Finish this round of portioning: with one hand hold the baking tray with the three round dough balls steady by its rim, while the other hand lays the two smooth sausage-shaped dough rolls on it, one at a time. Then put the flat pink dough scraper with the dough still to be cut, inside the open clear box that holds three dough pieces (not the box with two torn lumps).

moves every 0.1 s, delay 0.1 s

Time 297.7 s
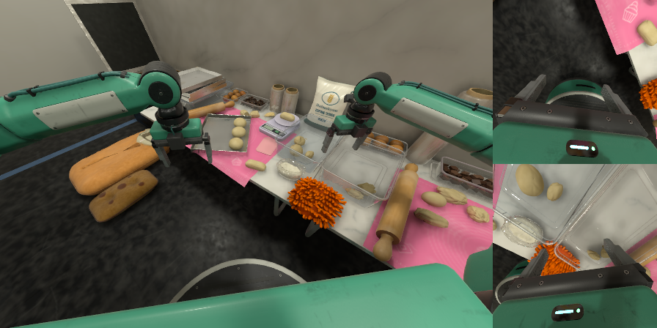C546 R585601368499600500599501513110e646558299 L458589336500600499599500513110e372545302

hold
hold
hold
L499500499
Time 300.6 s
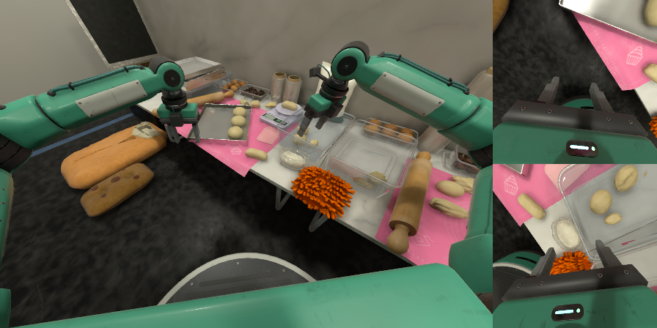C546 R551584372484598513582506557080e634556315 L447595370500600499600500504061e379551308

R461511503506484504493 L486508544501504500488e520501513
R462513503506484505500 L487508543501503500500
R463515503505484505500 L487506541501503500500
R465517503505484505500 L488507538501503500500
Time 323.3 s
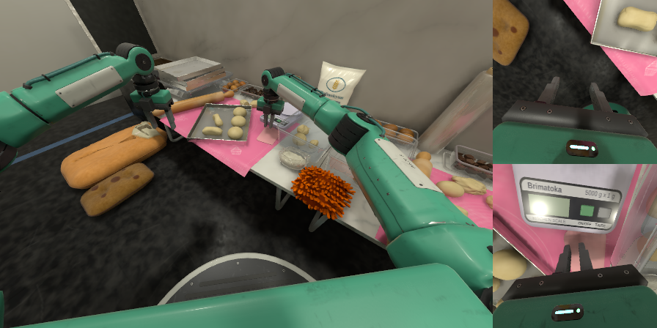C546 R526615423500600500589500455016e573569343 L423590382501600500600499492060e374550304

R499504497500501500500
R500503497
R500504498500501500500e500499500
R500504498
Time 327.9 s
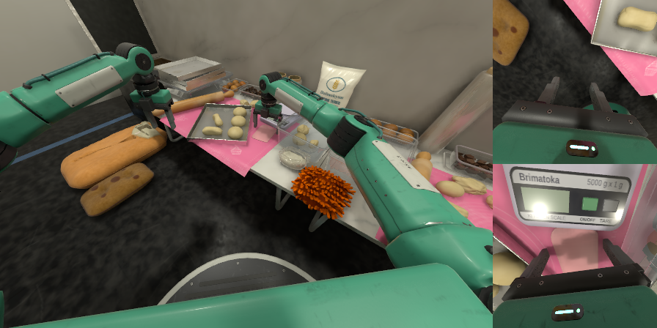C546 R524618422500600499587500451107e572570343 L423590382501600500600499492060e374549304

R500505499
R500499499
hold
hold
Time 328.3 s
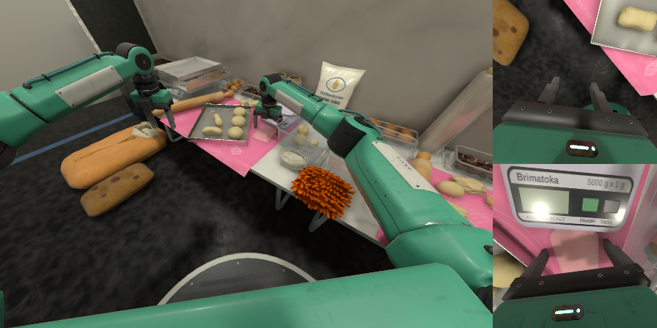C546 R524619422500600500587500451107e572571343 L423590382501600500600499492060e374550304

hold
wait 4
R500499499500500500468
hold
hold
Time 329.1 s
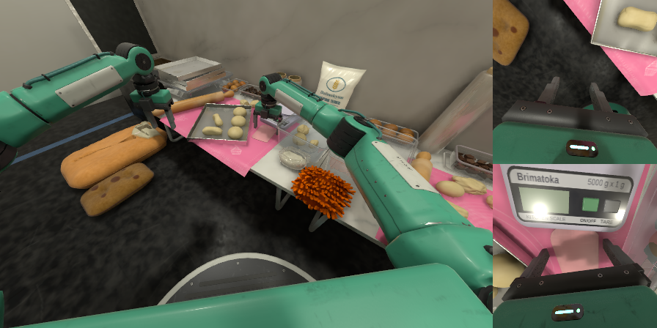C546 R524619422500600499587500451106e572571343 L423590382501600500600499492060e374549304

hold
R501498500
R500494498
R498487495
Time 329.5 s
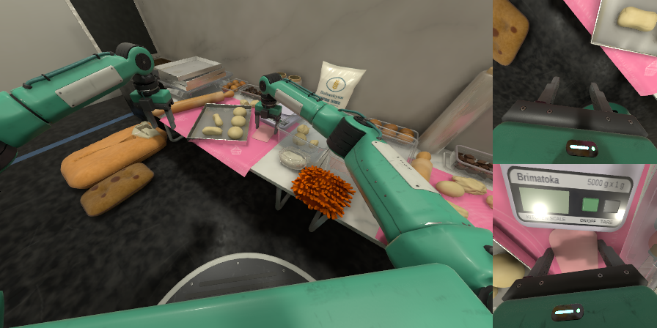C546 R524619422500600499587500451087e572571343 L423590382501600500600499492060e374549304

R497480493
R497476492
R498477493
R499481496
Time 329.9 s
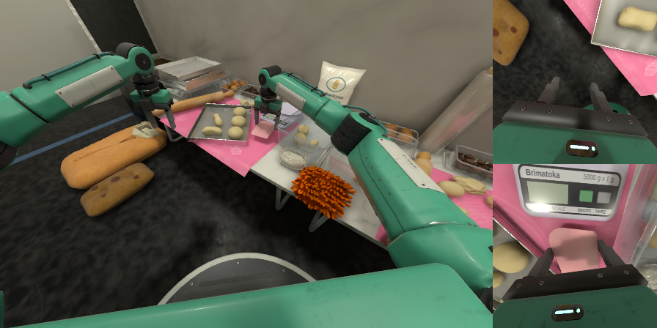C546 R523611420500600500587500451087e574568343 L423590382501600500600499492060e374549304

R500488498501500500500
hold
hold
hold
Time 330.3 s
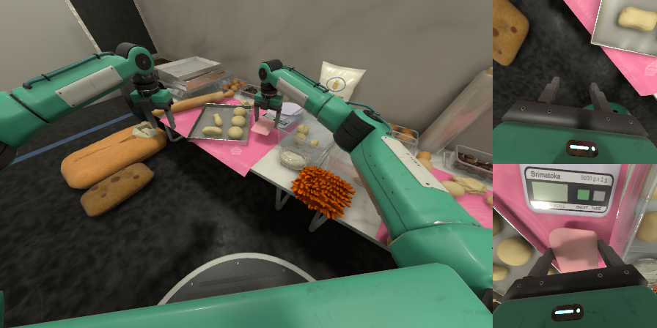C546 R523607419500600501587500451087e575566343 L423590382501600500600499492060e374549304

R499489499499500501500
R500477499
R503466500
R509461500500499500500
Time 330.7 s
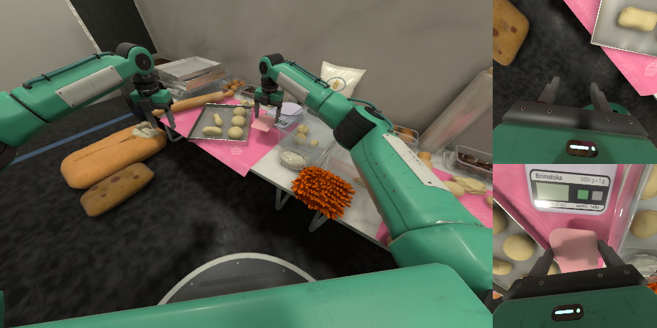C546 R522601419499600500587500451087e574564344 L423590382501600500600499492060e374549304

R520460500500498500500e507477499
R531464500500498500500
R540473500500497500500
R546483500500497500500
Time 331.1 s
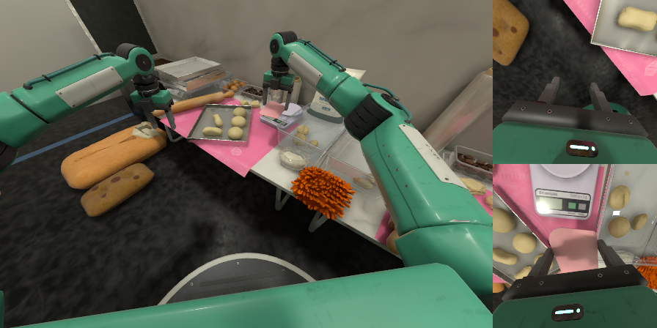C546 R532585419499600500589501454087e578556343 L423591382501600500600499492060e374550304

R550491501500498500500
R551496501500498500500
R551499500500497500500
R551500500500497499500e525500491
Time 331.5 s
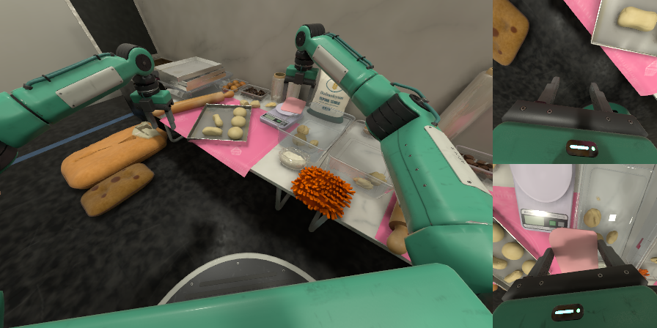C546 R554582420499600500590501457087e591555340 L423591382501600500600499492060e374550304

R550502500500497499500e524498490
R549505500500497500500
R547513500500498500500
R543523500500498500500
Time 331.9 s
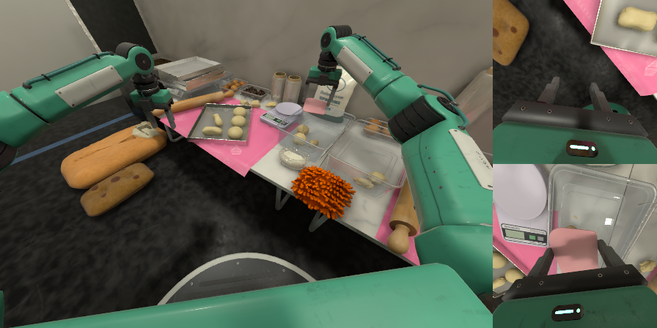C546 R575584420499600500592501462087e602554336 L423590382501600500600499492060e374549304

R534533500500497500500
R523539500
R513541499500498499500
R506537499500498500500
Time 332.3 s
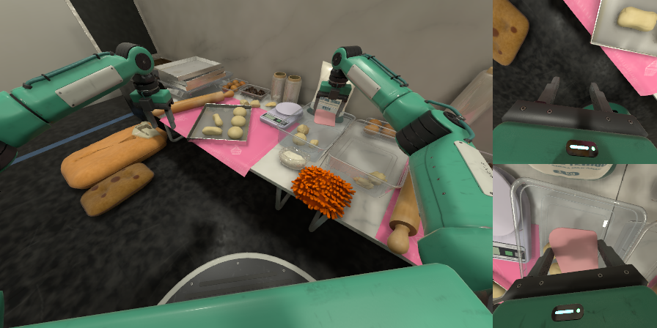C546 R589601421500600500594500465087e610563332 L423590382501600500600499492060e374549304

R502532499500499500500e502513498
R500527499
R499520499
R500515499
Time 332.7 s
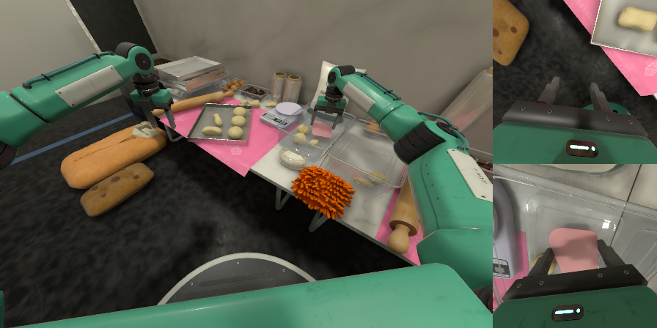C546 R589613421500600499594500466087e611567331 L423590382501600500600499492060e374549304

R500507500
hold
R499498499
hold
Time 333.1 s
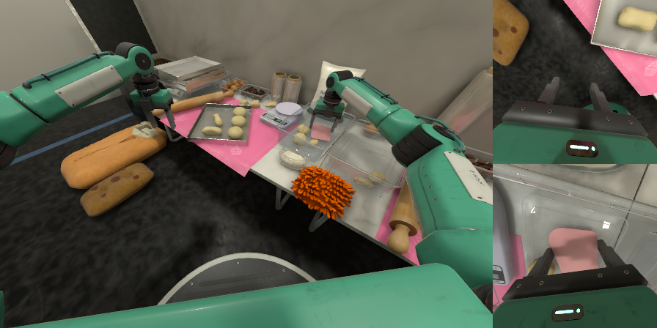C546 R589616421500600500594500466087e611569331 L423590382501600500600499492060e374549304

hold
R500501500
R500503500500499500500
R500505500
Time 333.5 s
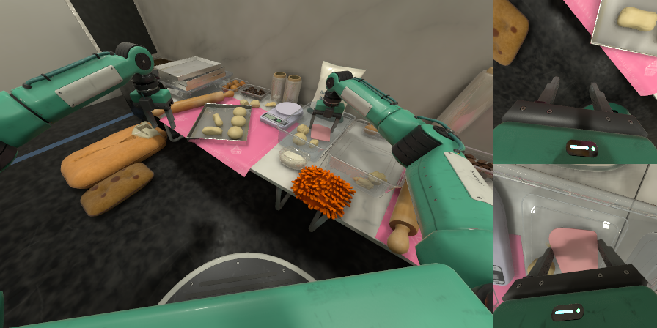C546 R589617421500600499594500466087e611570331 L423590382501600500600499492060e374549304

R500504500
R500504499
R500499499
hold
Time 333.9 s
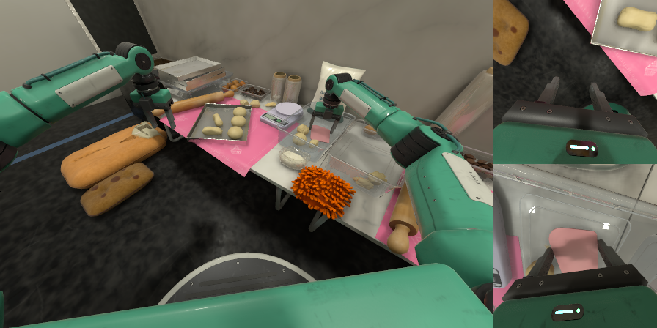C546 R590618421500600500594500467087e611571331 L423590382501600500600499492060e374549304

hold
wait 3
R500499500500500500510
hold
R499498499
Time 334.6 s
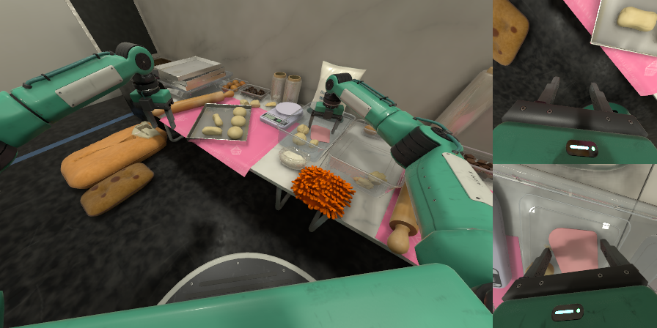C546 R590618421500600499594500467097e611571331 L423590382501600500600499492060e374549304

hold
hold
R500492500
R500483500
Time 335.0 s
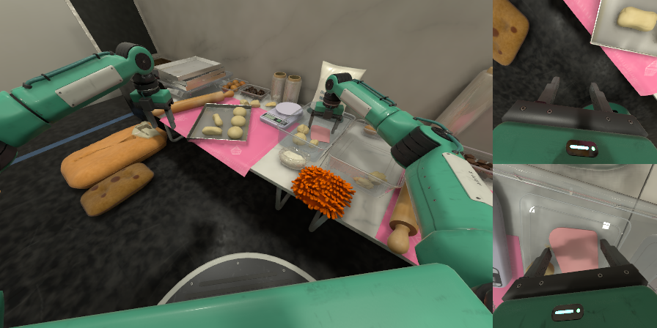C546 R589617421500600499594500467097e611570331 L423590382501600500600499492060e374549304

R500471499
R500462499
R500454498
R499449497
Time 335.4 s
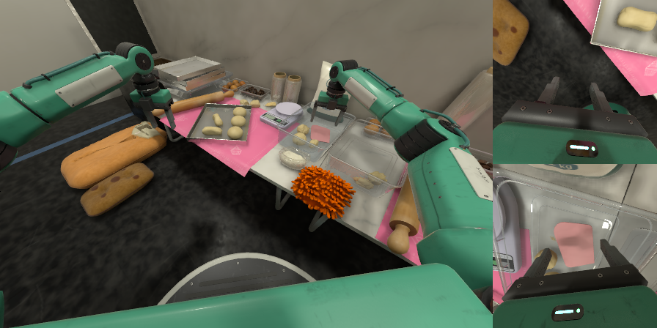C546 R590605421499600500594500467097e611566331 L423590382501600500600499492060e374549304

R498452490
R497459481e511484493
R497470475
R496479474
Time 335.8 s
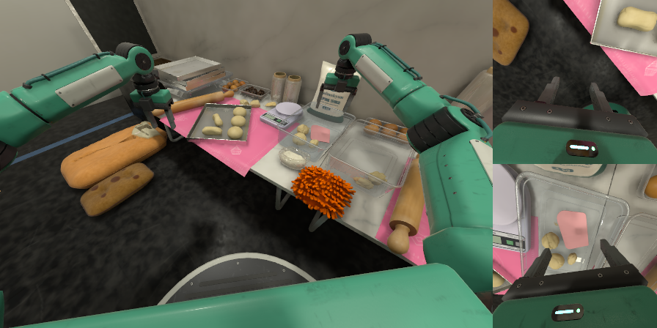C546 R589586415500600500594500467097e613558330 L423590382501600500600499492060e374550304

R496487477500500500500e517492488
R497490481e513491491
R499493488e508496493
R499498495
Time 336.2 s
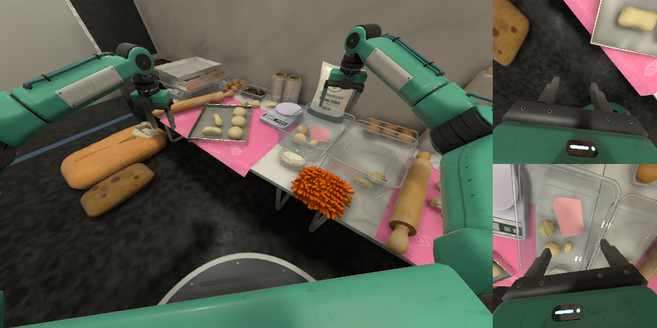C546 R587581406500600500594500467097e621555325 L423590382501600500600499492060e374549304

hold
hold
hold
hold
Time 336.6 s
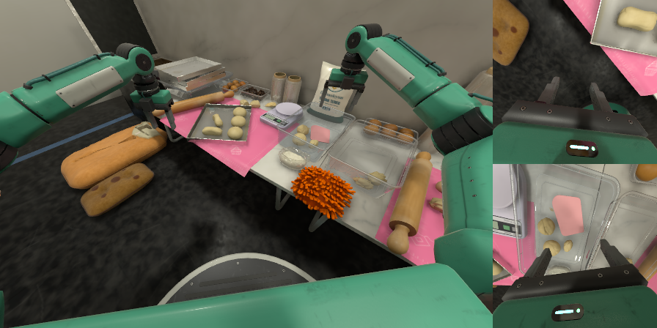C546 R587581406500600500594500467097e622555325 L423590382501600500600499492060e374550304

hold
R500499499
hold
hold
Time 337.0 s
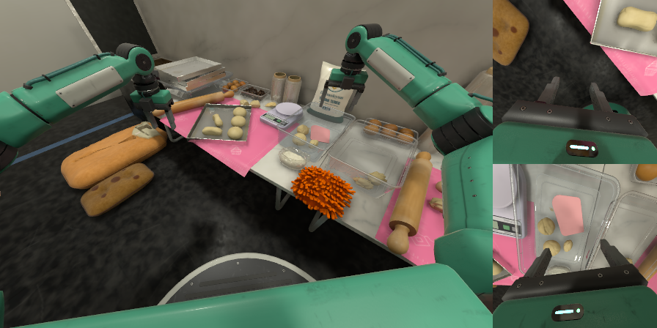C546 R587581406500600500594500467097e622555325 L423590382501600500600499492060e374550304

done
